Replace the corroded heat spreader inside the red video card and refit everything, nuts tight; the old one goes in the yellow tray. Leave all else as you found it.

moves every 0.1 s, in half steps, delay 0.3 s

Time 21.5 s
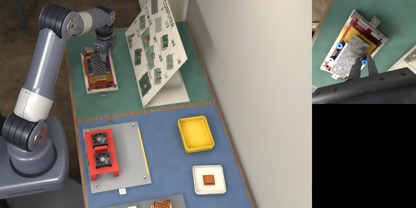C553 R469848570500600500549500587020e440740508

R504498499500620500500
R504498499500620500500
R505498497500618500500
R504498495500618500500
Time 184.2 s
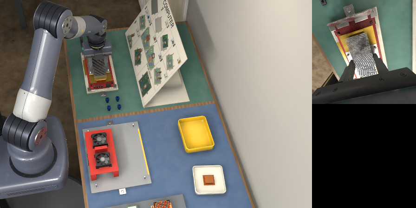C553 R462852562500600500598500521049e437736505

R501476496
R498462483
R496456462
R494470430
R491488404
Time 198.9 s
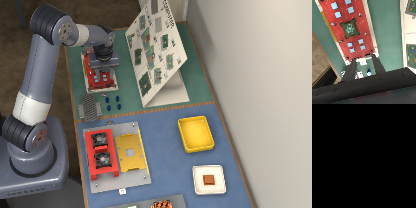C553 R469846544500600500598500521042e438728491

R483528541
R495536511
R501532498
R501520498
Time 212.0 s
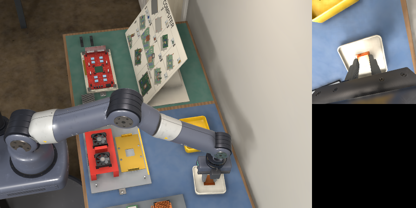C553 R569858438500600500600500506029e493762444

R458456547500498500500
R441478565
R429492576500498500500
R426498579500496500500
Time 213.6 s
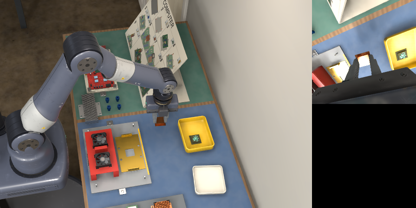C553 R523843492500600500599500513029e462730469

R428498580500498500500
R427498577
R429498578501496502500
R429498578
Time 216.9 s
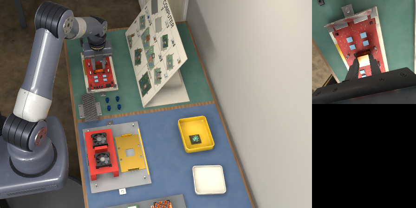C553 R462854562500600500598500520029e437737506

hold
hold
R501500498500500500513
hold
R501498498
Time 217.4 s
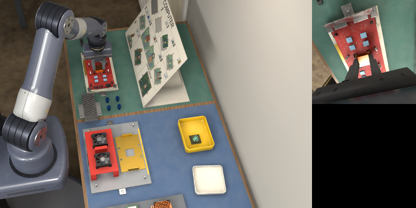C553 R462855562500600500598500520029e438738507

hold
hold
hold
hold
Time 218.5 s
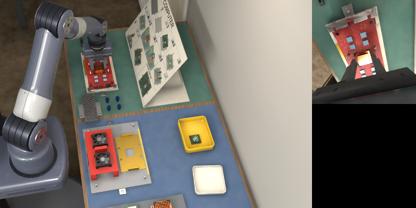C553 R462853562500600500598500520046e437737505

R538498407
R538500407
R537500404
R537498404
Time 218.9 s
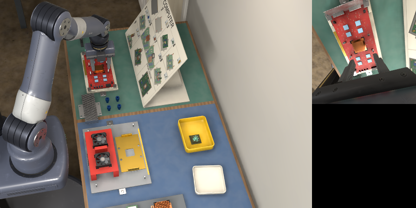C553 R466846552500600500598500520052e437731496

R538498405
R538498407
R538500407
R538500407
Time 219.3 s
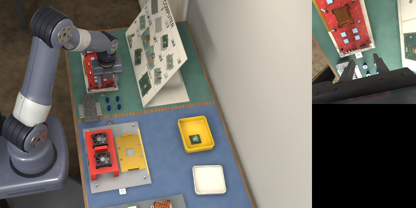C553 R474846531500600500598500520052e440725485

R538498405
R538498405
R538498407
R535500410
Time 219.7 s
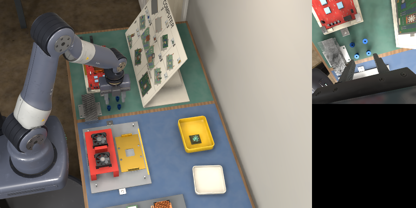C553 R483847511500600500598500520052e442723475

R532502420500498500500
R526504435
R514512462498500499500
R505518489
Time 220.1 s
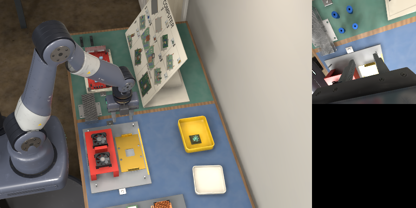C553 R491846490500600500598500520052e444721466

R500512500
hold
hold
hold
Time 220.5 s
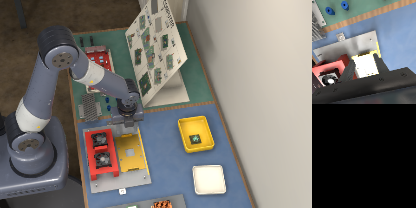C553 R494849481500600500598500521052e448722463

R501508498
R501518498
R498528499
R498532499
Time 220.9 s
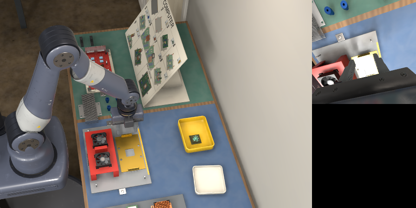C553 R494850481500600500598500521052e448722464

R500526500
R501516498
R499508498
hold
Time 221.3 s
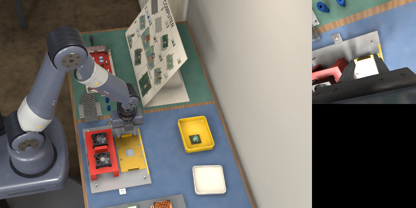C553 R494856481500600500598500521052e453725465

hold
R500498500500500500476
hold
hold
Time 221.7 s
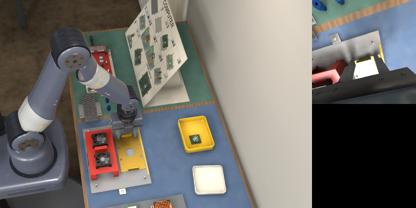C553 R494858481500600500598500521052e455726466

hold
hold
hold
R500488500
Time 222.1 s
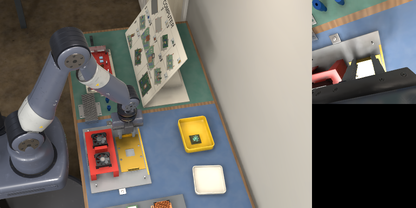C553 R494857481500600500598500521039e455726466

R500474500
R498450501
R499436510
R498452547
R494478583
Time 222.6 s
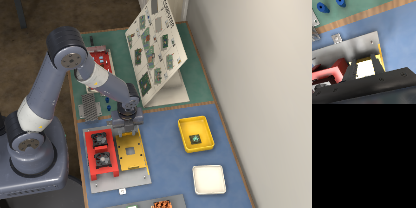C553 R494854481500600500598500521039e453724465

R490492603
R485498608
R477500606
R468500603
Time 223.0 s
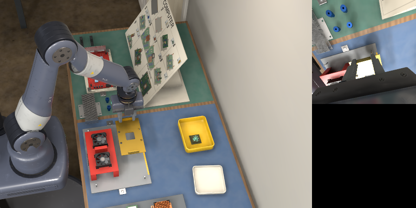C553 R494845494500600499598500521039e446722467

R460498599
R455498598
R451500596
R449500596
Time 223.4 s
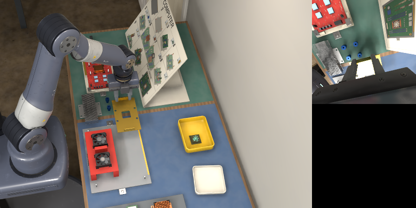C553 R489845515500600499598500521039e445725478

R449500596
R451498596
R450498598
R451500596
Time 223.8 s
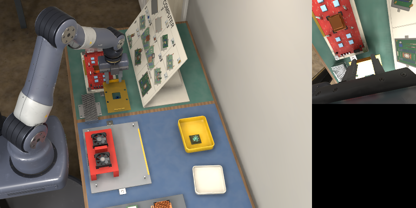C553 R478845540500600500598500521039e442728489

R451500595
R451498595
R456502583
R465506567
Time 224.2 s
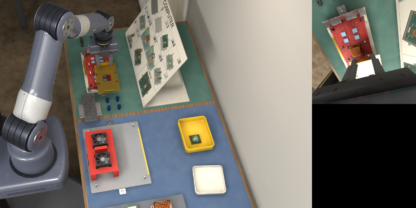C553 R467845562500600499598500521039e438734500

R479514538
R493518511
R501512498
hold
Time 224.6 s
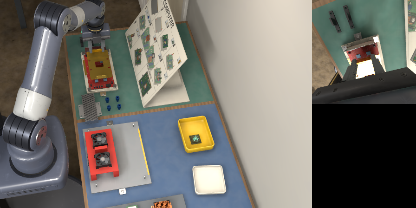C553 R459846579500600500598500521039e435741511

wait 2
R499500498
R499502498
R499504498
R501506498
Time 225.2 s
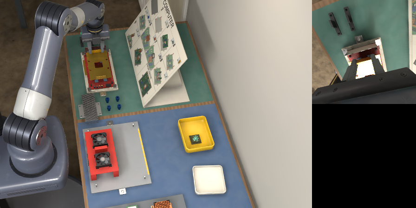C553 R458849580500600500598500521039e435743513

R501508498
R501508498
R499510498
R499510498
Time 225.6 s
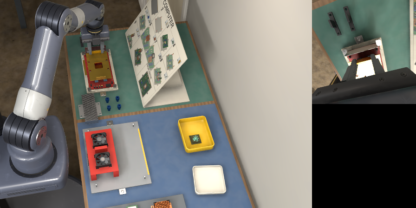C553 R458850580500600500598500521039e435744514

R501508498
R501508498
R501510498
R499508498
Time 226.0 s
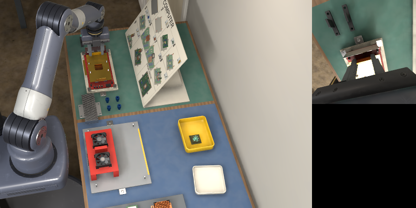C553 R458853580500600500598500521039e435745515

R499504498
hold
hold
R499502498500500500513
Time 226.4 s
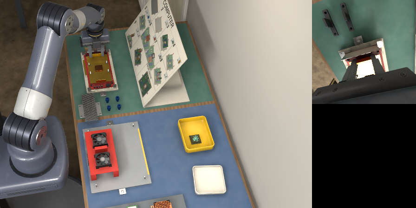C553 R458855580500600500598500521039e436746515

R499498498
hold
hold
R501498498
hold
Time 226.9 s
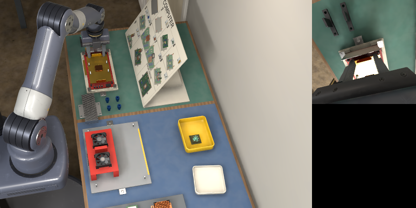C553 R458855580500600500598500521052e436746515

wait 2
R501488498
R499476496501500498510
R499460487
R498454470
R500468438
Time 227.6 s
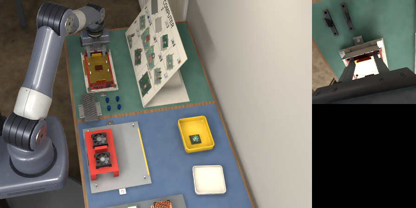C553 R458854580500600500598500521052e436745515

R500488409
R500498394
R498498392
R498498392
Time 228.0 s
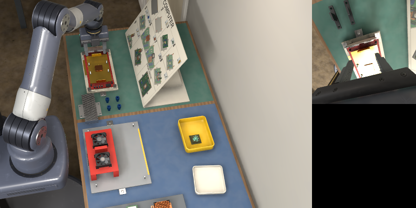C553 R458846573501600500598499521062e434738508

R498498394
R500500394
R500500394
R498498394
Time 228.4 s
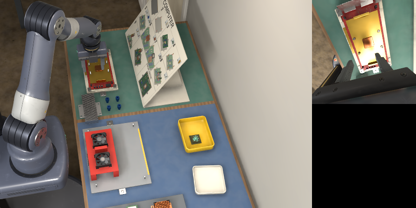C553 R458846550501600501598499521062e433728494

R499498398
R500504411
R501510430
R500518461
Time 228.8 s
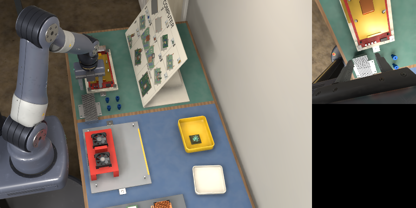C553 R457846526500600501598499521062e431721481

R500520485
R499514498
hold
hold
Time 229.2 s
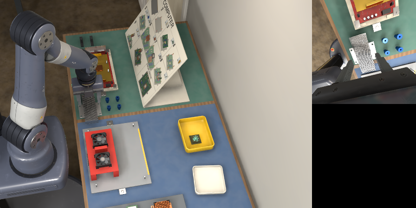C553 R457848512500600501598499521062e430719474

hold
R501508498
R501518498
R500526500
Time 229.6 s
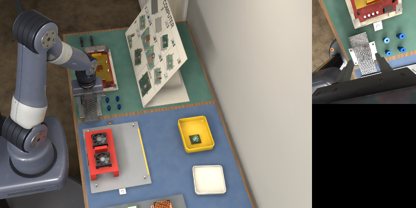C553 R457850511501600500598499521062e431719475

R500530500
R499526498
R499518498
R500508500
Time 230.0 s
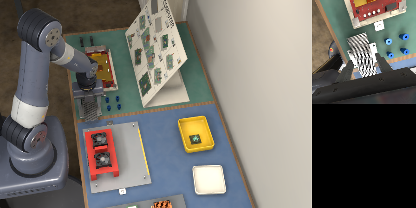C553 R457855511501600500598500521062e433721478

hold
hold
R501498498499500502476
hold
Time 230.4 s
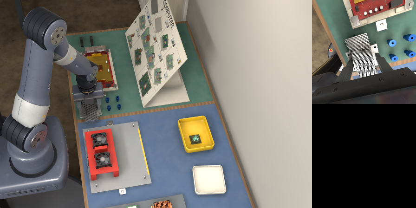C553 R457858511501600500598500521062e436723482

hold
hold
hold
hold
R499490498
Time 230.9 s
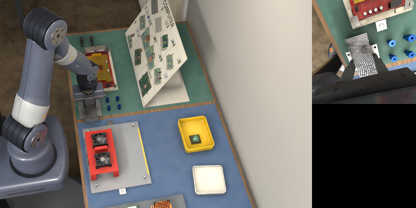C553 R457858511500600500598500521049e436723482

R499476498
R501454498
R501436504
R504444532
R505462564
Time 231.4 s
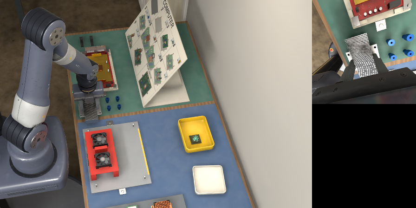C553 R457856511500600500598500521049e435722480

R507480587
R509494598
R509500602
R509500602
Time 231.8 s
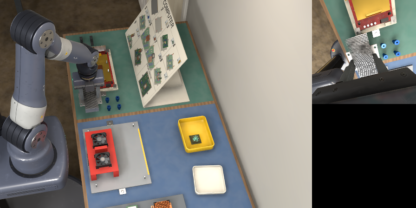C553 R458845519500600500598500521049e430719475

R509498602
R510498600
R507502587
R507508566
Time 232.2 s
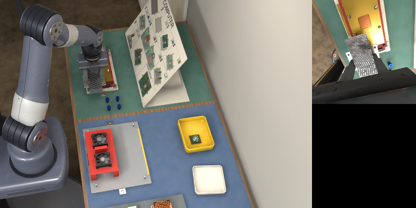C553 R460844541500600499598501521049e433725489

R505514536
R501518511
hold
R499502496
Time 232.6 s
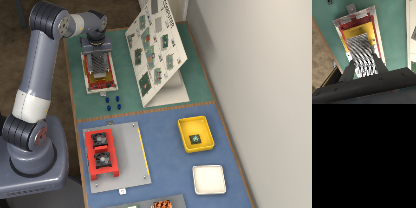C553 R462845560500600499598501521049e435733501

hold
hold
hold
R500500500
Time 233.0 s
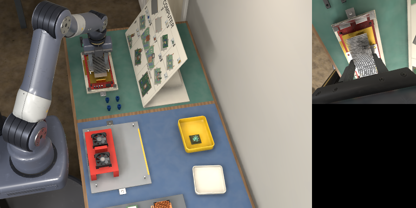C553 R462848562500600500598500521049e436735503

R498504499
R499506498
R501506498
R501506498
R501508498
R499508498
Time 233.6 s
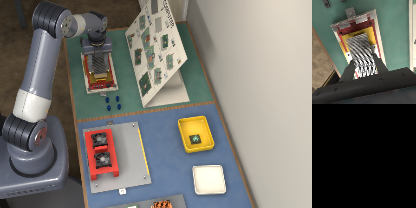C553 R462849562500600500598500521049e436735503

R499506498
R499506498
R501506498
hold
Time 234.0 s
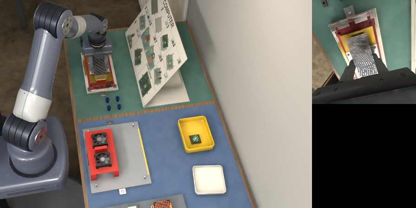C553 R462851562500600500598500521049e437736504

hold
R500500500501500498513
hold
hold
